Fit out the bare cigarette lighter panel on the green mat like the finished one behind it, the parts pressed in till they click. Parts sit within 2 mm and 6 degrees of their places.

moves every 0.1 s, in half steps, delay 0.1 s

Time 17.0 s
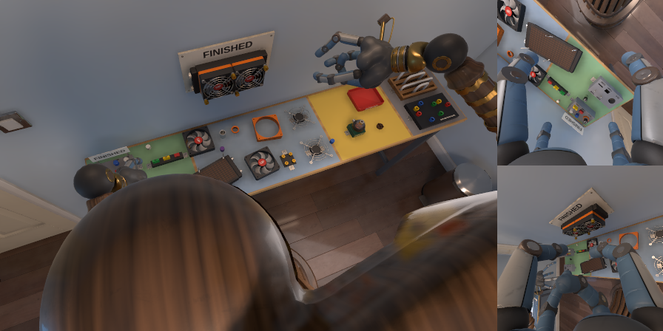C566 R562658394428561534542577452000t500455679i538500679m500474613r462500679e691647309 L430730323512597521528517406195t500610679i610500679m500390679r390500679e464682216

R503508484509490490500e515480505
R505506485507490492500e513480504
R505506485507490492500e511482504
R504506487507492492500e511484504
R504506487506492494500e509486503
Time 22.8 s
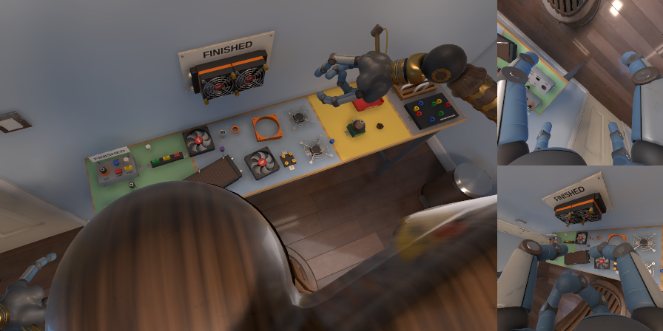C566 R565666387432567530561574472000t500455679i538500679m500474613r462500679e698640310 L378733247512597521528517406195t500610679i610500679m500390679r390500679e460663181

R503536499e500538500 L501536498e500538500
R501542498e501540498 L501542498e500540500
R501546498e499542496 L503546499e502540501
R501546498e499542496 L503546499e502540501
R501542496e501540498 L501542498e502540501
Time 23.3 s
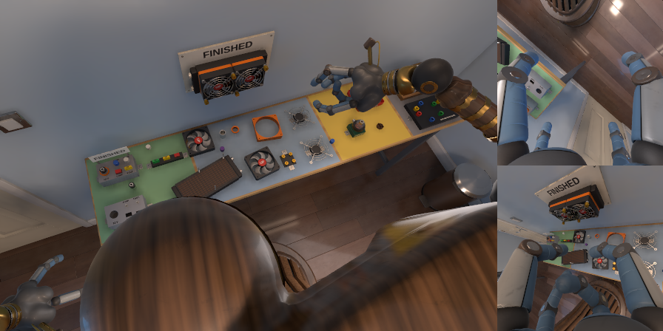C566 R565677387432567530561574472000t500455679i538500679m500474613r462500679e698650309 L378744247512597521528517406195t500610679i610500679m500390679r390500679e460674181

R501538496e500540500 L501538498e500540500
R501536498e500540500 L501536498e500540500
R501536498e500538500 L501538498e500540500
R503538499e500538500 L501538498e500538500
R503536499e500538500 L501536498e501538498
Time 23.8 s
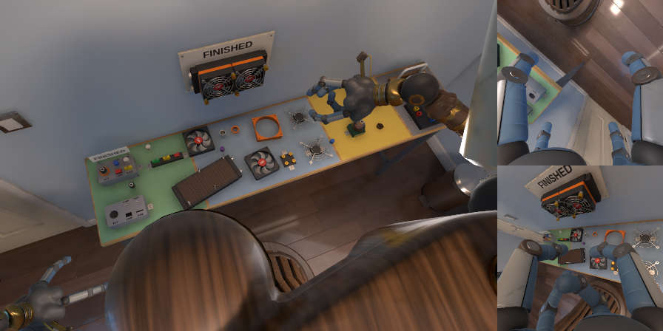C566 R565688387432567530561574472000t500455679i538500679m500474613r462500679e698661309 L378755247512597521528517406195t500610679i610500679m500390679r390500679e460685181

R501538498e500538500 L501538498e501540498
R501538498e500538500 L503538499e500540500
R501536498e500538500 L503536499e500538500
R501534496e500538500 L501536498e500538500
R501536496e500538500 L501536498e500538500
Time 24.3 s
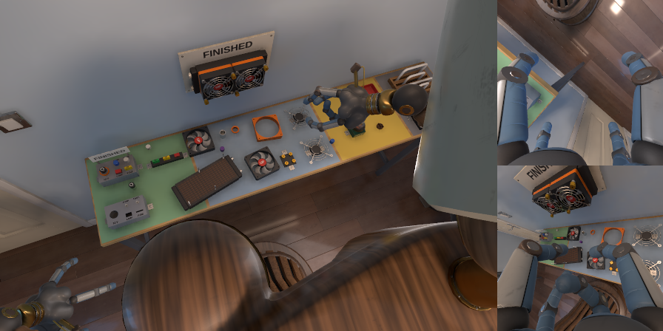C566 R565699387432567530561574472000t500455679i538500679m500474613r462500679e698672309 L378766247512597521528517406195t500610679i610500679m500390679r390500679e460696181

R501536498e500538500 L501536498e500538500
R503536499e500538500 L501536498e500538500
R503538499e502538501 L501538498e501538498
R501540498e500540500 L501540498e500540500
R501540498e500540500 L503540499e500540500
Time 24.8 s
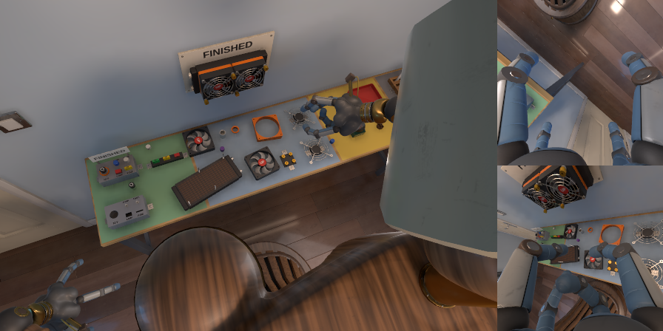C566 R565710387432567530561574472000t500455679i538500679m500474613r462500679e698683309 L378776247512597521528517406195t500610679i610500679m500390679r390500679e460706181

R501538498e500540500 L503538499e500540500
R501538498e500540500 L501538498e500540500
R501536498e500538500 L501538498e500540500
R501536498e500538500 L500536500e500538500
R501536498e500538500 L500536500e500538500
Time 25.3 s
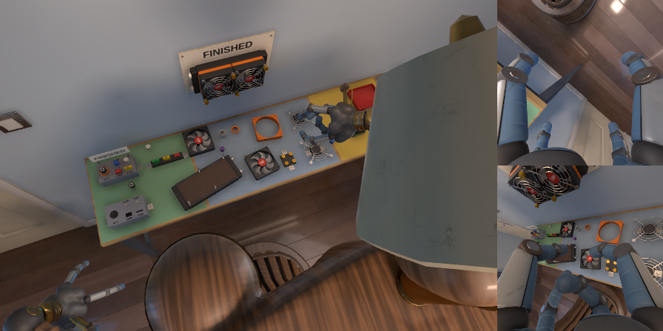C566 R565721387432567530561574472000t500455679i538500679m500474613r462500679e698694309 L378788247512597521528517406195t500610679i610500679m500390679r390500679e460717181

R503536499e502538501 L501536498e500538500
R503540499e501538498 L501540498e501540498
R501538498e500538500 L501538498e501538498
R501538498e500538500 L503538499e500538500
R501536498e500538500 L501536498e500538500
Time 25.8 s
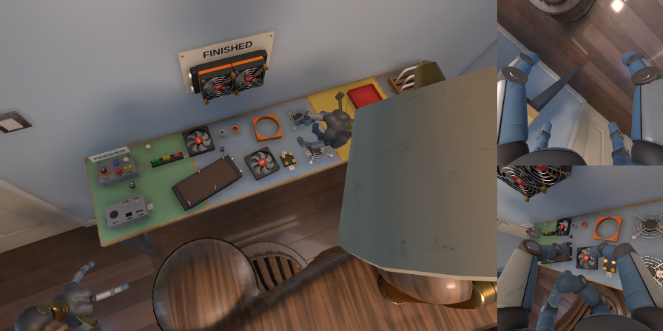C566 R565732387432567530561574472000t500455679i538500679m500474613r462500679e698705309 L378798247512597521528517406195t500610679i610500679m500390679r390500679e460728181

R501538498e500538500 L501538498e500540500
R501538498e500540500 L501538498e500540500
R503536499e500540500 L501538498e500540500
R503538499e501540498 L500538500e500540500
R501540498e500538500 L502538501e500540500
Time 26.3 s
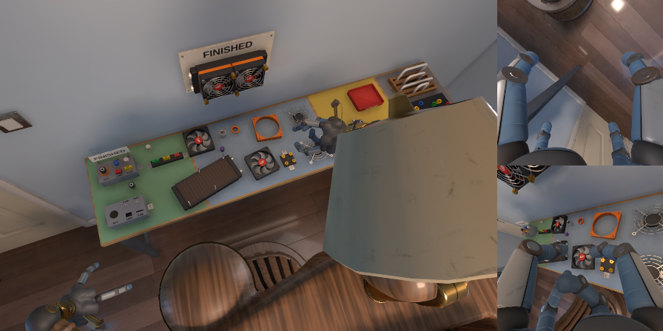C566 R565742387432567530561574472000t500455679i538500679m500474613r462500679e698716309 L378809247512597521528517406195t500610679i610500679m500390679r390500679e460739181

R501538498e500538500 L503538499e501538498
R501538498e500538500 L501538498e501538498
R501536498e500538500 L501536498e500540500
R501538498e500540500 L501538498e500540500
R501536498e500538500 L501536498e500540500
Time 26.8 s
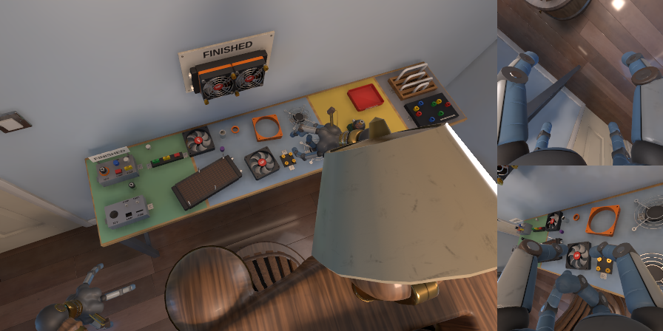C566 R565753387432567530561574472000t500455679i538500679m500474613r462500679e698726309 L378820247512597521528517406195t500610679i610500679m500390679r390500679e460750181

R501532498e501536503 L500532500e499538497
R501524498e503534505 L500526500e499536497
R503518499e501524503 L501518498e499526497
R503512499e500514500 L501512498e501514498
R501508498
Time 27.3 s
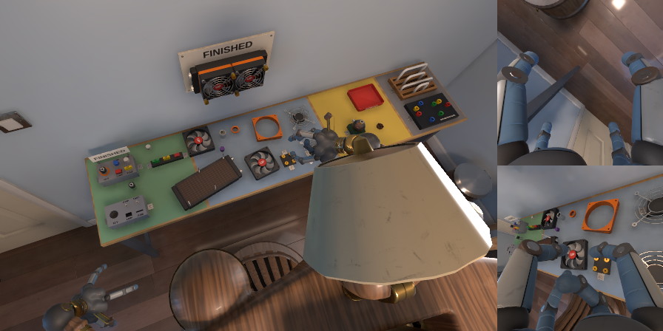C566 R565761387432567530561574472000t500455679i538500679m500474613r462500679e698736310 L378828247512597521528517406195t500610679i610500679m500390679r390500679e460760181

hold
hold
hold
R482496511
R460494527500502500500
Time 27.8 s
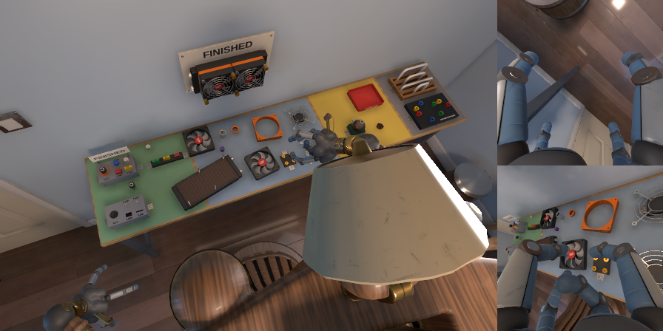C566 R565762387432567530561574472000t500455679i538500679m500474613r462500679e698737310 L378829247512597521528517406195t500610679i610500679m500390679r390500679e460760181

R439504539502504501500
R425514547502504501500
R419522547502506501500
R417530546501508503500
R418534545501508503500
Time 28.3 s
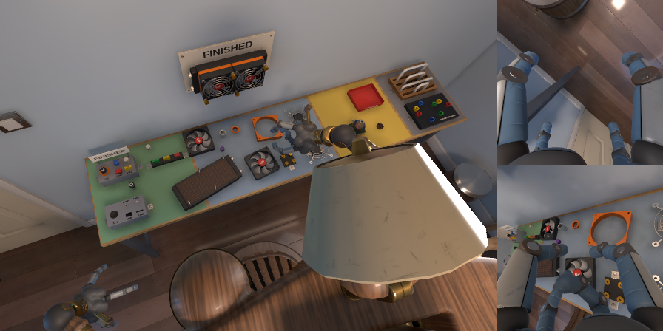C566 R546766399433567533560574470000t500455679i538500679m500474613r462500679e685743329 L378829247512597521528517406195t500610679i610500679m500390679r390500679e460760181

R420534545504510501500
R420538543504510501500 L503500499
R420542543503510503500
R423544542503508503500
R428544539504508501500
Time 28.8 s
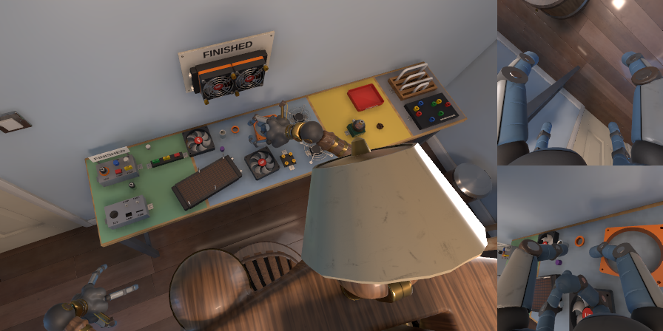C566 R523777412435566538556575466000t500455679i538500679m500474613r462500679e663753342 L378829247512597521528517406195t500610679i610500679m500390679r390500679e460760181

R435544538504508501500
R444542530503506503500
R458538524
R471532518502504501500
R483524513
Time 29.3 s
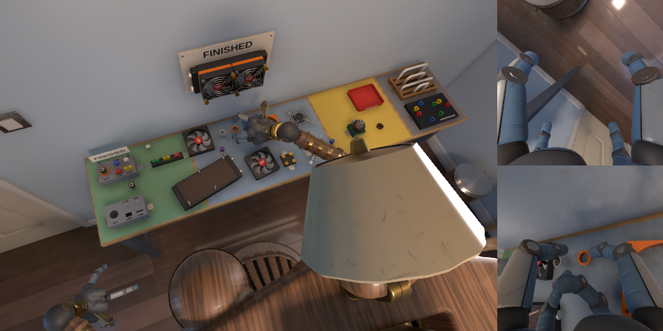C566 R506788421436565542554576464000t500455679i538500679m500474613r462500679e645759347 L378829247512597521528517406195t500610679i610500679m500390679r390500679e460760181

R492518506
R497508501
hold
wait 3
R504500499
R506498502
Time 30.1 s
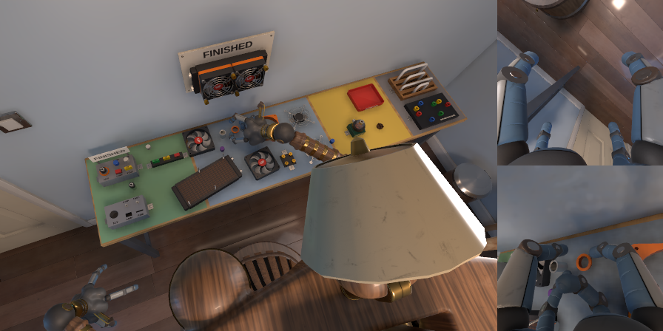C566 R504792423437565543554576464000t500455679i538500679m500474613r462500679e642760347 L378829247512597521528517406195t500610679i610500679m500390679r390500679e460760181

R504498501
hold
hold
hold
R500508500501500503500
R497516503
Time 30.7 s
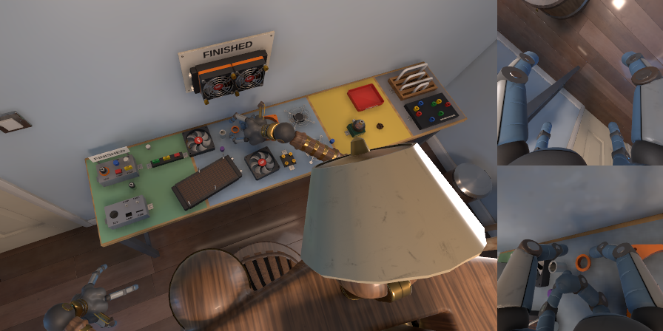C566 R505792423437565543554576464000t500455679i538500679m500474613r462500679e642760347 L378829247512597521528517406195t500610679i610500679m500390679r390500679e460760181

R495516503
R497510503
hold
hold
hold
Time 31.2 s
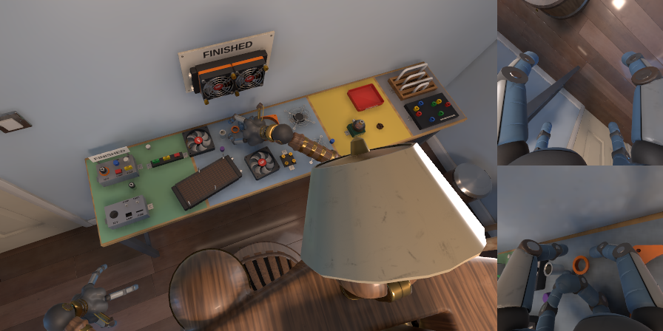C566 R503795424436564543553577464000t500455679i538500679m500474613r462500679e641761347 L378829247512597521528517406195t500610679i610500679m500390679r390500679e460760181

Ri490500500r510500500
hold
Ri491500500r509500500
hold
hold
R503500499
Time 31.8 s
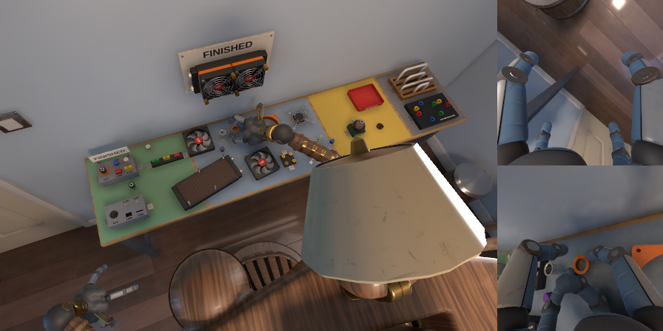C566 R503795424436564543553577464000t500455679i528500679m500474613r472500679e641761346 L378829247512597521528517406195t500610679i610500679m500390679r390500679e460760181

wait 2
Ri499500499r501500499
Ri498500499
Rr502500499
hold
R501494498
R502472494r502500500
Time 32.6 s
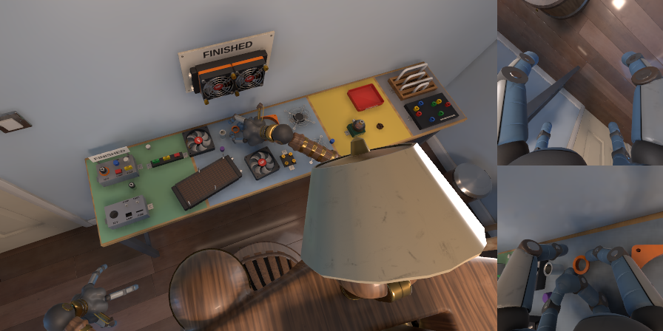C566 R503795424436564543553577464000t500455679i527500679m500474613r473500679e641761346 L378829247512597521528517406195t500610679i610500679m500390679r390500679e460760181

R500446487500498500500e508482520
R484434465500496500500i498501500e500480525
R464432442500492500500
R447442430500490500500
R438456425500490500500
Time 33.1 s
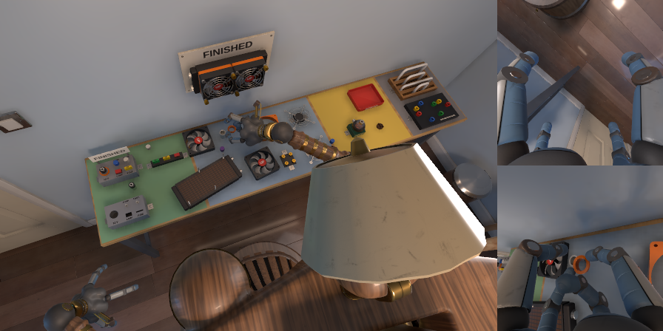C566 R498780415434564541554577467000t500455679i527501679m500474613r473500679e640758351 L378829247512597521528517406195t500610679i610500679m500390679r390500679e460760180

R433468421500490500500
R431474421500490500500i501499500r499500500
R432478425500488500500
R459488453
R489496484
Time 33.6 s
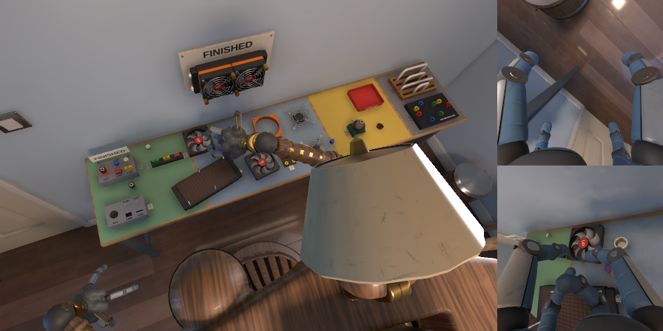C566 R479773394431564534558577472000t500455679i527500679m500474613r473500679e627758355 L378829247512597521528517406195t500610679i610500679m500390679r390500679e460760180

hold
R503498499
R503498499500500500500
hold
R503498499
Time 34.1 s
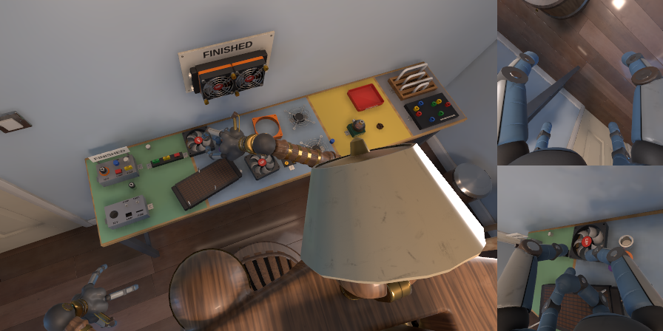C566 R478773393431564534558577472000t500455679i527500679m500474613r473500679e625758356 L378829247512597521528517406195t500610679i610500679m500390679r390500679e460760180

Rt500478500i510500500r490500500
Rt500473500
Rr491500500
Ri504500500
Rt500497500
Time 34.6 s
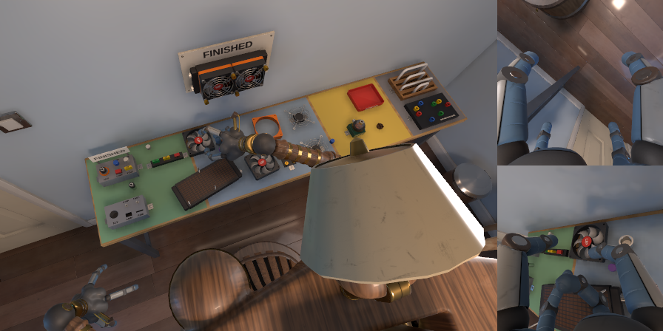C566 R478773393431564534558577472025t500430679i536500679m500474613r464500679e625758356 L378829247512597521528517406195t500610679i610500679m500390679r390500679e460760180

hold
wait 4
R515498518499496497500
R530500542497490495500
R543512562495482490500
R546526572494474487500
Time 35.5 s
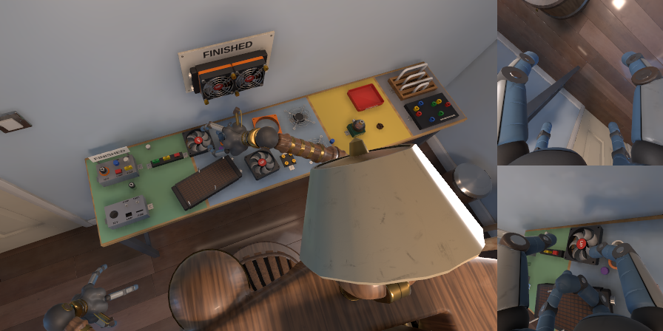C566 R482774399432567529562574475027t500428679i537500679m500474613r463500679e628755358 L378829247512597521528517406195t500610679i610500679m500390679r390500679e460760180

R543534569494474487500
R536538558496476488500
R528538543497482491500
R520534528498488493500
R513528513499492496500
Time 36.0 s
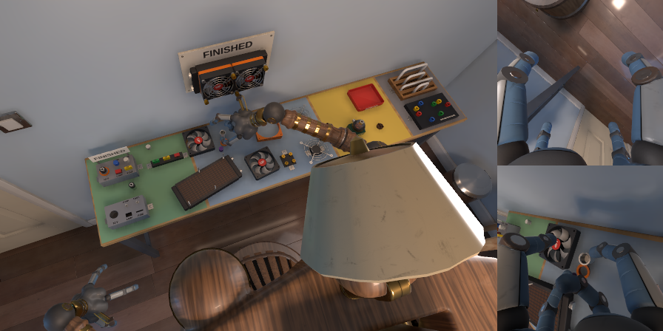C566 R492784415435575512574566486027t500428679i537500679m500474613r463500679e634741368 L378829247512597521528517406195t500610679i610500679m500390679r390500679e460760180

R508520507
R506510502501500498500
hold
hold
hold
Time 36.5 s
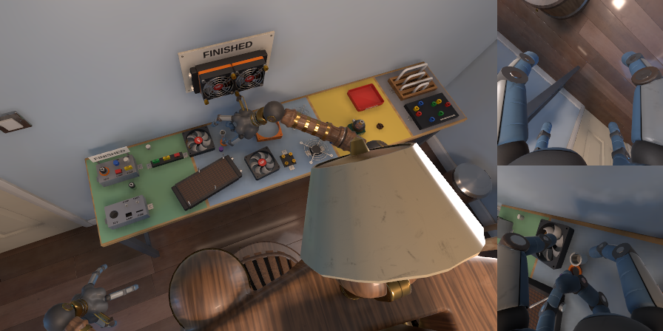C566 R493788416437577510576564488027t500428679i537500679m500474613r463500679e634740369 L378829247512597521528517406195t500610679i610500679m500390679r390500679e460760180

hold
R501498498
hold
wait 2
R502510501
R501522503
